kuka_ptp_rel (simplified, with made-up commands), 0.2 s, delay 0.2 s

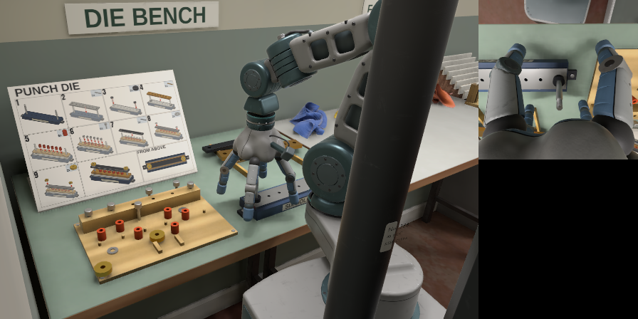R joints 12 -39 -22 147 0 56 -27, 392 51 51, 0 0 -100, 59 81 0, 148, tips 0 -86 161, 94 0 157, 0 80 162, -94 0 157. Torso joints 497. Base. Camera -295 411 514, 81 -37 -44, -40 -92 4

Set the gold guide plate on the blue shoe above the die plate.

PTP_REL {A1 0.04, A2 -0.11, A3 -0.55, A4 -0.42, A5 0.00, A6 0.96, A7 0.07}
GRIP(151.2)
SET_thumb({thumb_x 0.0, thumb_y 12.6, thumb_z 0.8})
SET_index({index_x -12.9, index_y 0.0, index_z -0.5})
SET_middle({middle_x 0.0, middle_y -11.4, middle_z 0.1})
SET_ring({ring_x 11.9, ring_y 0.0, ring_z -0.1})
